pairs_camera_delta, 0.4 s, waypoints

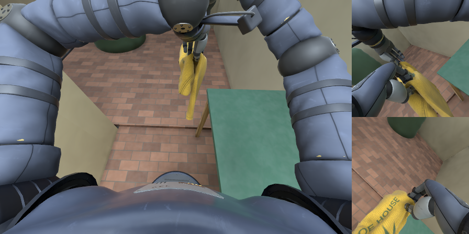R 74 -317 458, 2 65 76, -15 -75 65, 0, tips 17 42 123, 22 57 126, 4 55 125, -13 50 122, -28 51 110. L 70 -193 380, 7 33 94, -30 90 -30, 0, tips 15 -44 121, 21 -59 125, 4 -59 125, -13 -54 121, -28 -56 109. Base. Head 3 58. Camera 1415, 0 -53 -85

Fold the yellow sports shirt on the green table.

R: position x=+0 y=+0 z=+1 rotation rx=-0.1 ry=+0.0 rz=+0.0 thumb thumb_x=+1 thumb_y=+16 thumb_z=-7 index index_x=-2 index_y=-13 index_z=-5 middle middle_x=+0 middle_y=-5 middle_z=-2 ring ring_x=+0 ring_y=+0 ring_z=+0 little little_x=+0 little_y=+0 little_z=+0 | L: position x=+0 y=+0 z=+1 rotation rx=-0.1 ry=+0.0 rz=+0.0 grip=-1 thumb thumb_x=+3 thumb_y=-11 thumb_z=-4 index index_x=-1 index_y=+11 index_z=-4 middle middle_x=+0 middle_y=+5 middle_z=-2 ring ring_x=+0 ring_y=-1 ring_z=+0 little little_x=+0 little_y=+0 little_z=+0 | base forward=+114 left=+0 turn_left=+0.0 | head pan=-0.2 tilt=+0.0
